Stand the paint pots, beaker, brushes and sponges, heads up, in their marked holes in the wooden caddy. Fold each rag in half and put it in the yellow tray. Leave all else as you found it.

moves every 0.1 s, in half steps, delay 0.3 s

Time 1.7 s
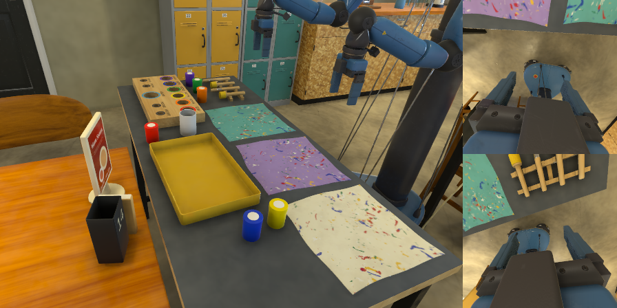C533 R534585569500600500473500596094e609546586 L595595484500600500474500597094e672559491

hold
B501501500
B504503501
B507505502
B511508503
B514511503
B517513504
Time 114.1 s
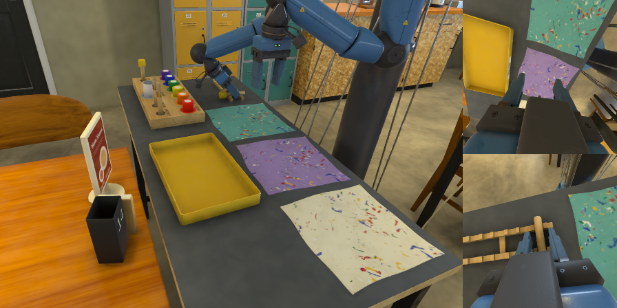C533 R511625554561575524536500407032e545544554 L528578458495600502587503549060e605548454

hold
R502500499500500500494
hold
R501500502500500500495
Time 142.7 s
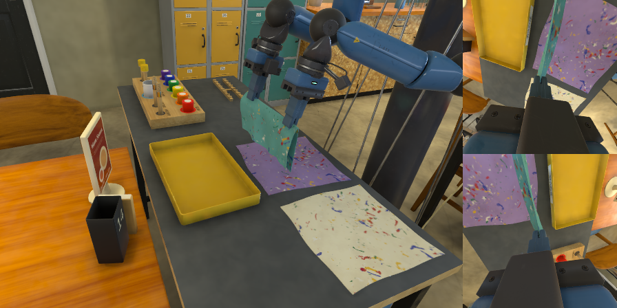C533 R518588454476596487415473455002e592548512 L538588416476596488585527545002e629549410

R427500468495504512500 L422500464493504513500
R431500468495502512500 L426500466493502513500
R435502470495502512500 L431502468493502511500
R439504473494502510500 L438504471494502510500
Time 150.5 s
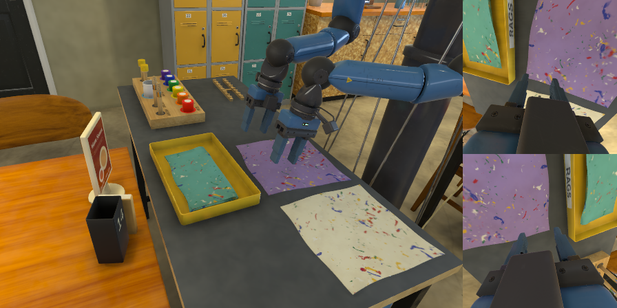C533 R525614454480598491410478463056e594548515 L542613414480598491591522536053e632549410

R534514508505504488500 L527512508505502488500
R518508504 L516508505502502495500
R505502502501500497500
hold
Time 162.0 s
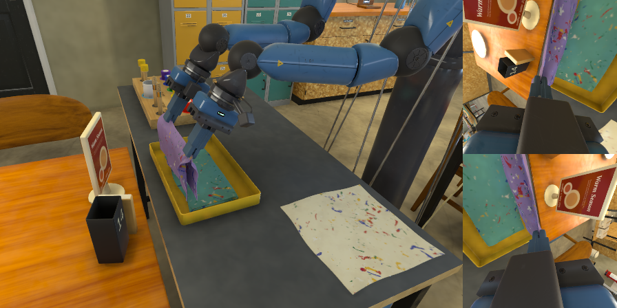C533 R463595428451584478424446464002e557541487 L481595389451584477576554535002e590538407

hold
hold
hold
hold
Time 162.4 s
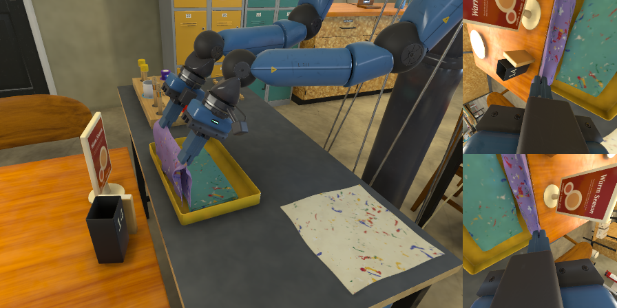C533 R461599427451584478424446464002e555540486 L479599388451584477576554535002e587537407

L499500498
R502498499
hold
hold
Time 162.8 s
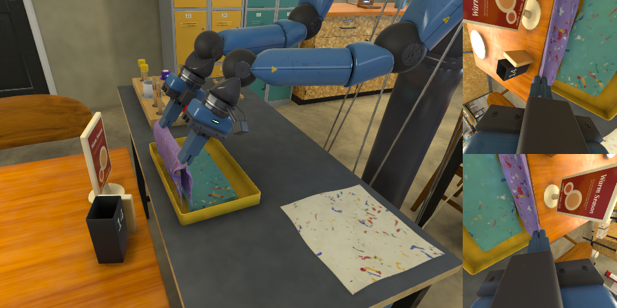C533 R461599427451584478424446465002e555540486 L479598388451584477576554535002e587537407

hold
hold
hold
hold
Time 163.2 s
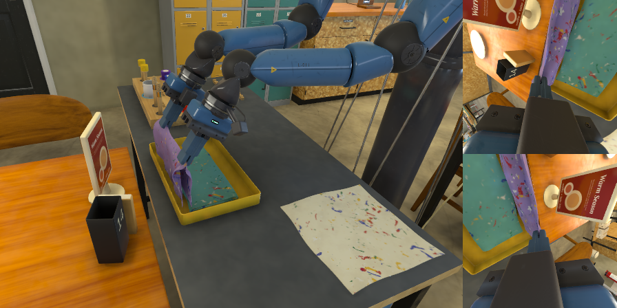C533 R461598427451584478424446465002e555540486 L479599388451584477576554535002e587536407

hold
hold
R506502503 L506502503
R513506507 L515506506
R521512509 L521512509
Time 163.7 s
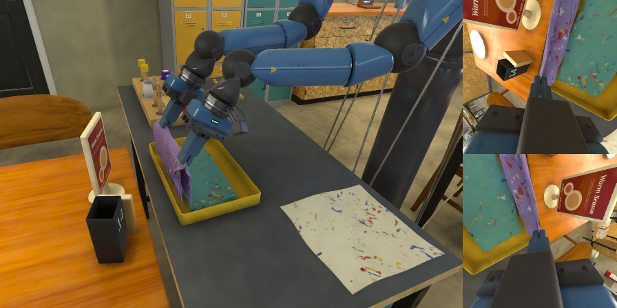C533 R461598427451584478424446465002e555540486 L479599388451584477576554535002e587536407

R525516511498500501500 L525518511
R526522513 L526520513498500501500
R525526511 L526526513
R525528511 L525528511
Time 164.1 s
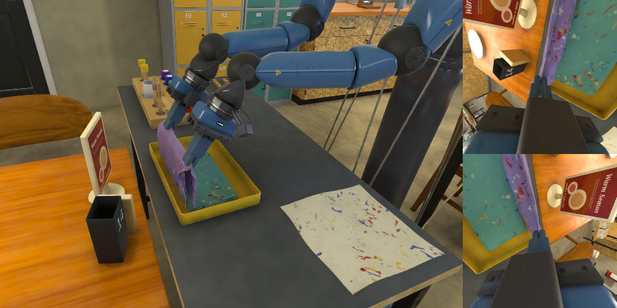C533 R464601429451584478424446465002e557541487 L482601389451584477576554535002e589538407

R525528511 L525528511
R525528511 L525526511
R525526511 L525526511
R526526513 L525524511
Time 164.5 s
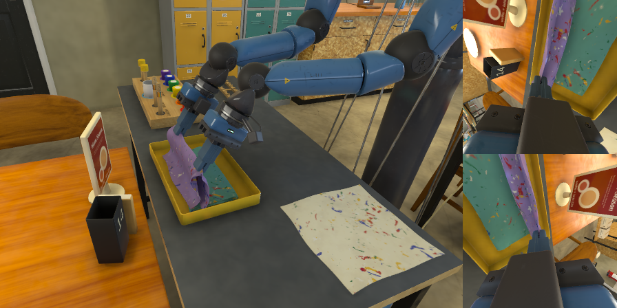C533 R470606431450584477424445465002e562543490 L488606392450584477576555535002e594541409

R526524513 L527526512
R526526513 L527526512
R526524513 L527524512
R527524512 L527524512
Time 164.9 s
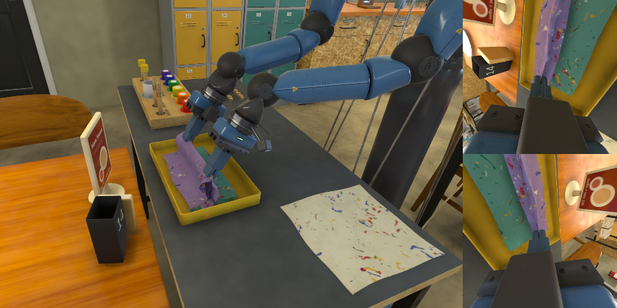C533 R475612434450584477424445465002e567545493 L493612395451584477576555535002e599542409

R527524512 L526524513
R527524512 L526524513
R525522511 L525522511
R519518510 L520518507
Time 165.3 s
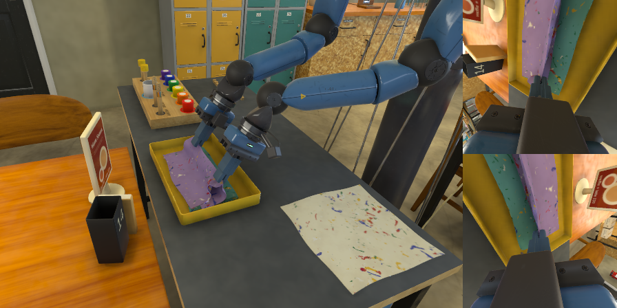C533 R481618436450584477424445465002e571546496 L499618398450584477576555535002e604544410

R513512507 L512512505
R506506503 L506506503
hold
hold
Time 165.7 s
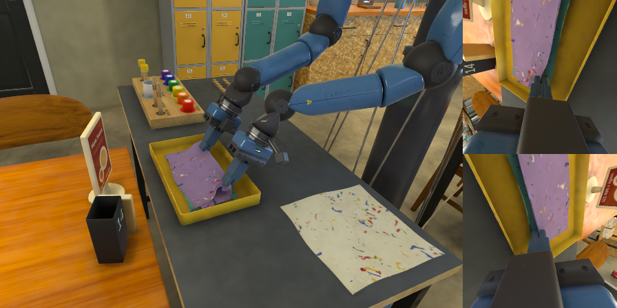C533 R486623439450584477424445465002e575547498 L504622400450584477576555535002e608545411

hold
R500498500500500500518 L502500499500500500518
hold
hold
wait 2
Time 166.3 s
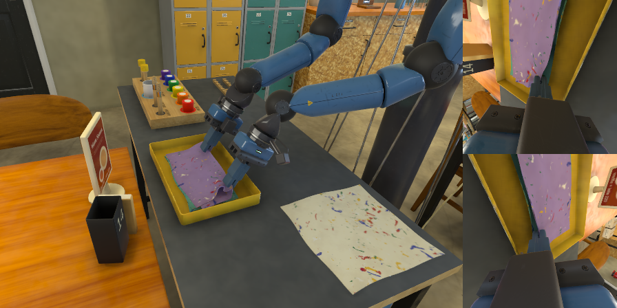C533 R487623439451584477424446465002e575547499 L504623400450584477576555535002e608546411

hold
R503496501 L502496503
R506490503 L506488503
R510482506 L512482505
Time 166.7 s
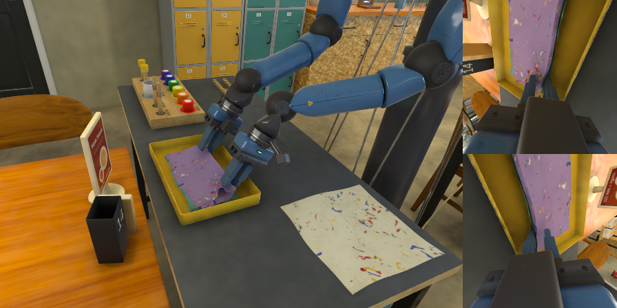C533 R487623439451584477424445465020e575547499 L505623400450584477576555535020e608546411

R516476507 L513476507
R517472506 L516472507
R516474507 L517472506
R516474507 L516474507
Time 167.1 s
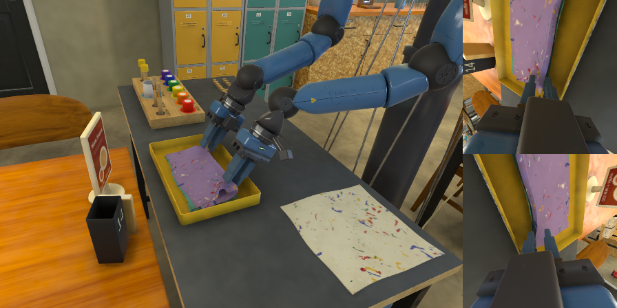C533 R488620440451584477424445465020e577548500 L506620401450584477576555535020e611546411

R516474507 L516474507
R515476506 L513476507
R512480505 L512480505
R506486503 L507486505
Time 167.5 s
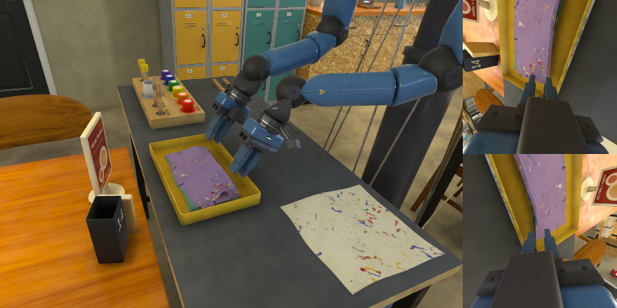C533 R492614442451584477424446465020e581548504 L510614402450584477576555535020e616547411

hold
hold
hold
hold
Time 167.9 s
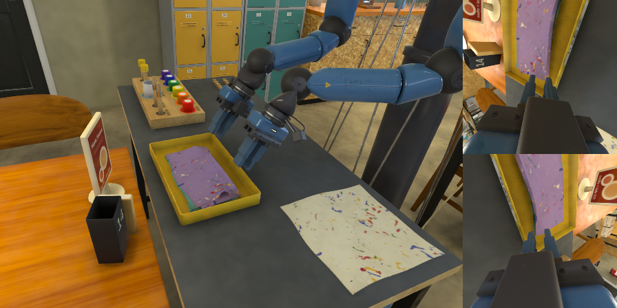C533 R494610442450584477424445465020e584549506 L512610404450584477576555535020e620548411

R510498501501500497500 L511498499502498496500
R522496502503500494500 L523496501503498494500
R539494503504500491500 L538494502504500491500
R555492503507500487500 L554492502507500487500
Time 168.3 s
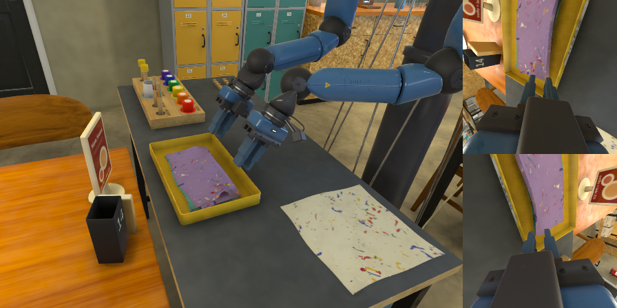C533 R494611442451584477424446465020e584549506 L512610403451584477576554535020e620548411

R572492498509500483500 L572492498509500483500
R584494489510500481536 L585494488510500481536
R587500471509500479500 L588502469508500482500
R585508452508500482500 L585508452508500482500
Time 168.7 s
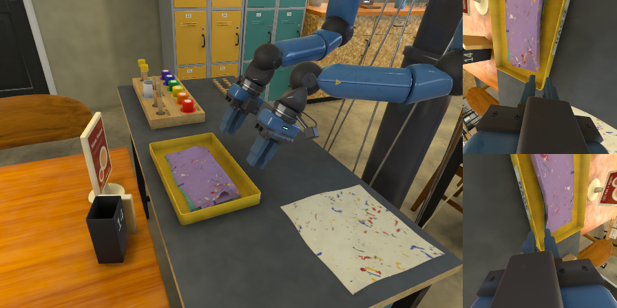C533 R504609443458589481419454463020e587549508 L522609404458589481580546538020e625548411

R579514437507500484500 L580514439506500483500
R575518430507500484500 L573518431506500485500
R572518429506500485500 L570520428506500485500
R572518429506500485500 L572518429506500485500
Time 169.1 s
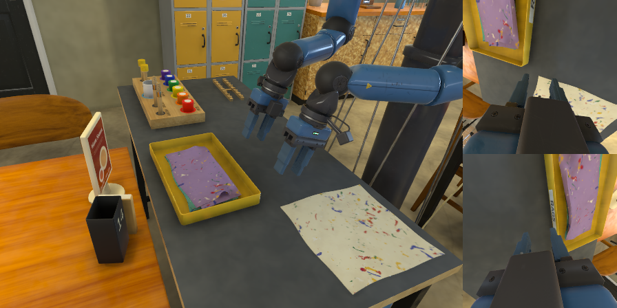C533 R523610435470595487414468460049e587549508 L541610396471595487586532540052e637549410

R574518428505500484500 L573516431506500485500
R574516428505500484500 L573518431506500485500
R575516430506500485500 L572518429506500485500
R574518428506500485500 L571518427504500486500
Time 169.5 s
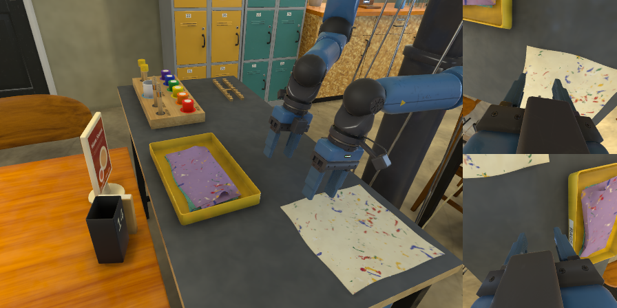C533 R539614420481598492411479459056e583548499 L558614380481598492589520541056e642548414

R569516431506502485500 L569518431504502486500
R565514436504502486500 L565518436504502486500
R556512448503500489500 L555514446503500489500
R544510459504500491500 L542510456501500490500
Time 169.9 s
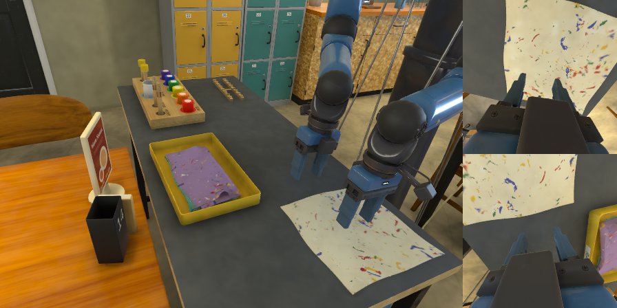C533 R556618404491600497409491459056e581545485 L574618365491600497591510541056e641548417

R532506471503500494500 L531506469502500492500
R520502482 L519502480
R509500492499500498500 L508502491
L503500498499500498500
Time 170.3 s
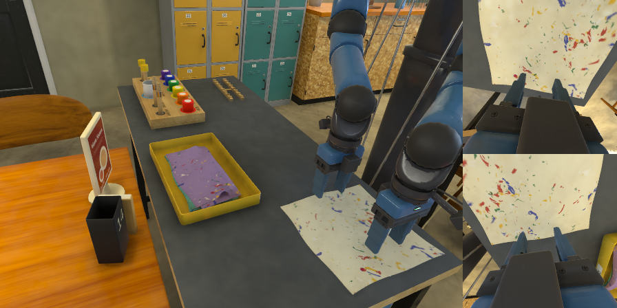C533 R567621393499600500409499460056e581540470 L585621354499600500591501541056e636548415

hold
hold
hold
hold
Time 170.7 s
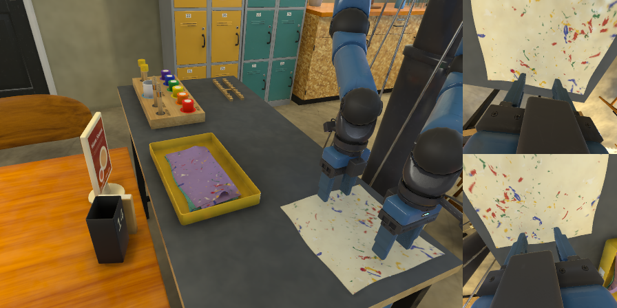C533 R569621392500600500409500459056e581539467 L587621352500600500591500541056e635549414

R500506500 L500506500
R500514500 L498514501
R500522500 L498522501
R500526500 L501526502
R500522500 L501524502
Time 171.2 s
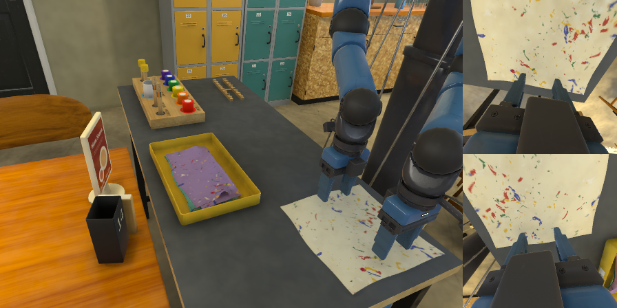C533 R569622392500600500409500459056e581539467 L587622352500600500591500541056e635549414

R500516500 L500516500
hold
L500500500
hold
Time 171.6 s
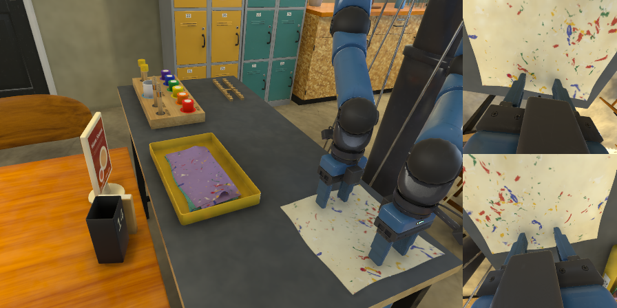C533 R569627392500600500409500459056e580537465 L587627352500600500591500541056e634549413

hold
R500502500 L500502500
R500506500 L500504500
R500506500 L500504500
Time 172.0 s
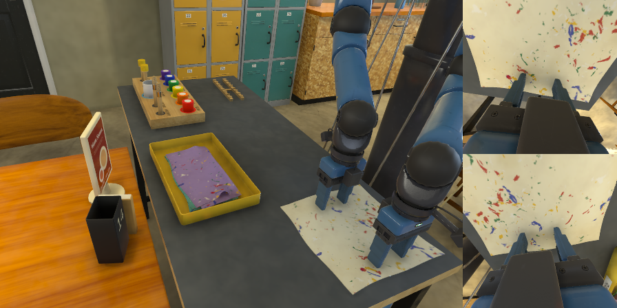C533 R569628392500600500409500459056e580537464 L587628352500600500591500541056e634549413

R500506500 L500504500
R500508500 L500506500
R500506500
R500506500500500500493 L500506500500500500493
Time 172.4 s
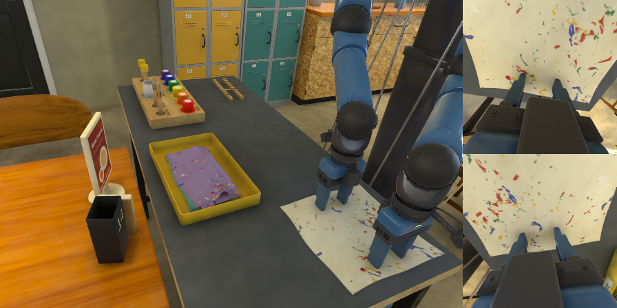C533 R569628392500600500409500459056e580537464 L587629352500600500591500541056e634549413

hold
hold
R500506500500500500504 L500504500502500499504
R500504500500500500497
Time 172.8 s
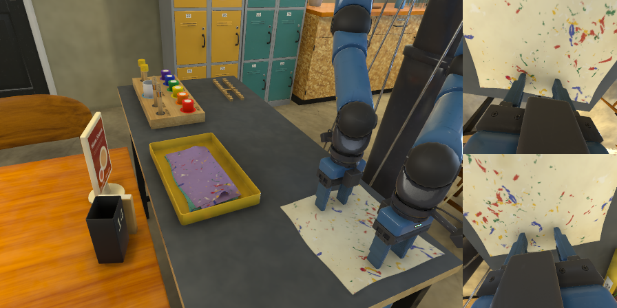C533 R569629392500600500409500459056e580536463 L587629352500600500591500541056e634549413

L500506500500500500497
hold
R500506500500500500509
L500504500502500499509
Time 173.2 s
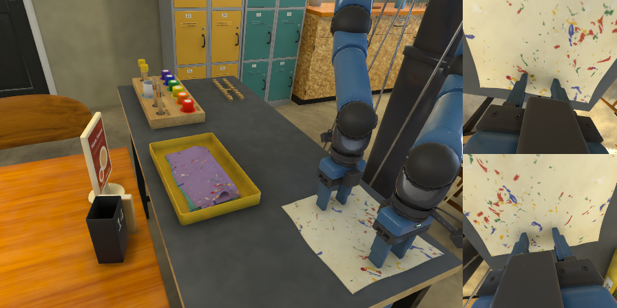C533 R569628392500600500409500459050e580537463 L587629352500600500591500541050e634549413

hold
R498504501
L500506500500500500500
R500506500500500500493 L500506500500500500494
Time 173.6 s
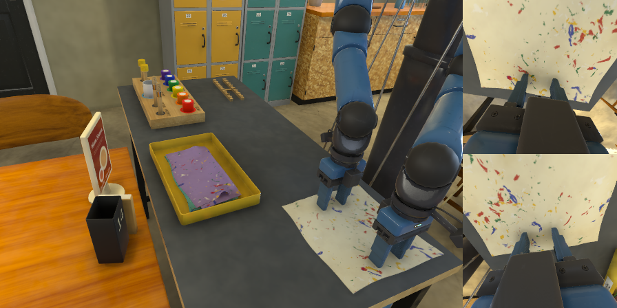C533 R569629392500600500409500459048e580537463 L587629352500600500591500541048e634549413

hold
hold
R500506500500500500504
L500504500
R498504501500500500497 L500504500500500500497
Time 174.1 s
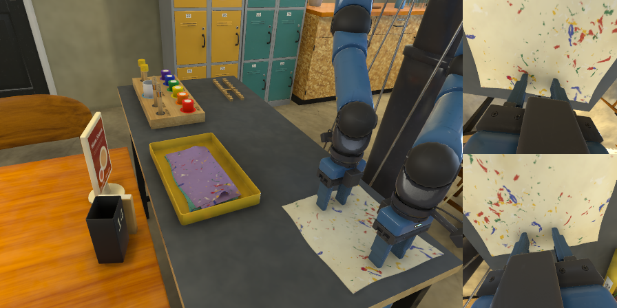C533 R569628392500600500409500459049e580537463 L587629352500600500591500541049e634549413

L500506500
R500506500
hold
hold
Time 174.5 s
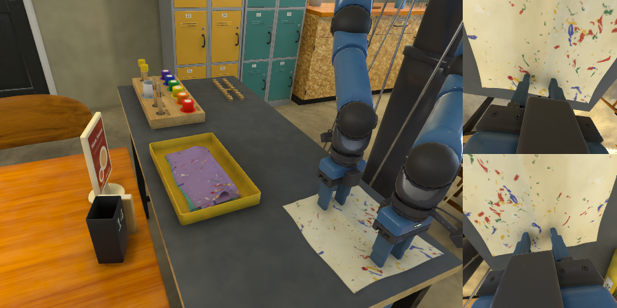C533 R569628392500600500409500459043e580537463 L587629352500600499591500541041e634549413

R500506500500500500495 L500506500502500499494
hold
hold
hold
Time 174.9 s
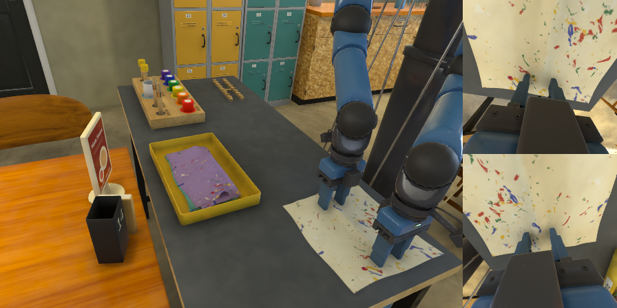C533 R569629392500600500409500459036e580536463 L587629352500600499591500541036e634549413

R498504501500500500491 L502504499500500500492
L502506499
hold
R500506500
R500506500500500500490 L500506500502500499490
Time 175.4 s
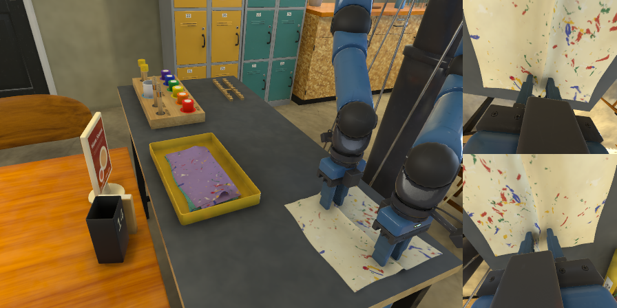C533 R569628392500600500409500459027e580537463 L587629352500600500591500541028e634549413

hold
L502506499500500500500
hold
R498506501500500500491 L500506500500500500491
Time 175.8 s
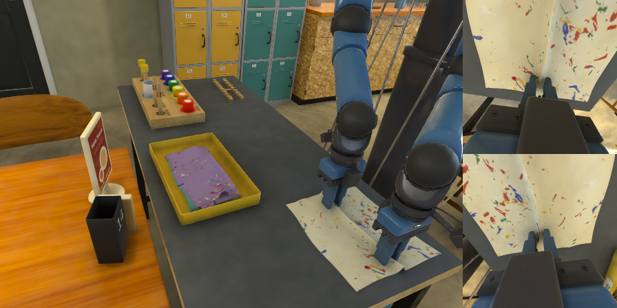C533 R569628392500600500409500459018e580537463 L587629352500600500591500541018e634549413

R498506501500500500491 L500506500502500499491
R499506503500500500495 L501506502502500499495
hold
R498506501
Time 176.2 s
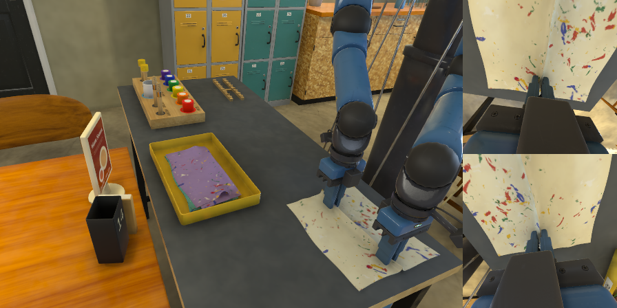C533 R569628392500600500409500459008e580537463 L587629352500600500591500541009e634549413

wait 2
R498506501500500500490 L500508500
hold
L500506500
R498508501
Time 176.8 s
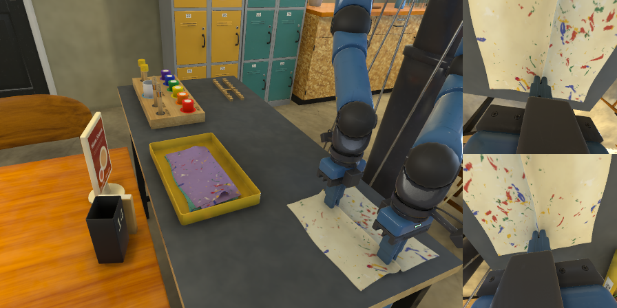C533 R569628392500600500409500459002e580537464 L587629352500600500591500541002e634549413

hold
R498506501
hold
hold
hold
hold
hold
hold
hold
hold
hold
hold
R498508501
hold
R498506501
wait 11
R498508501
hold
R498506501
hold
hold
hold
hold
hold
hold
hold
hold
hold
hold
R498508501
hold
hold
R498500501 L500500500
R496490500 L500490500
R495474498 L497474499
R496462500 L495462498
R496454500 L495454498
